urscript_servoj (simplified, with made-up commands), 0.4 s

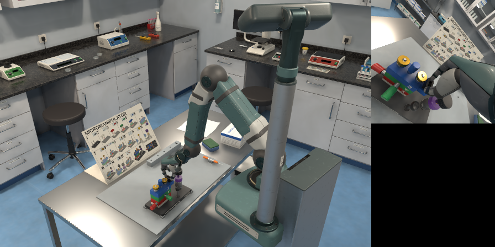R joints -9 40 130 -31 -2, 519 91 135, 6 -1 -100, 98 19 6, 11, tips 15 28 125, 16 63 125, 6 44 67. Torso joints 840. Base. Camera -471 875 1125, 65 -58 -49, -67 -74 0
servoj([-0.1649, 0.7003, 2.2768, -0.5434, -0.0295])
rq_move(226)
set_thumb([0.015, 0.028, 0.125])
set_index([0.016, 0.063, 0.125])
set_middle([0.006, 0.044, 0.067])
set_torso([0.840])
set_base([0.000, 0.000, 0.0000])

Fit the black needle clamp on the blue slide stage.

servoj([-0.1642, 0.7055, 2.2762, -0.5486, -0.0302])
rq_move(205)
set_thumb([0.015, 0.021, 0.125])
set_index([0.016, 0.069, 0.126])
set_base([0.000, 0.000, -0.0002])
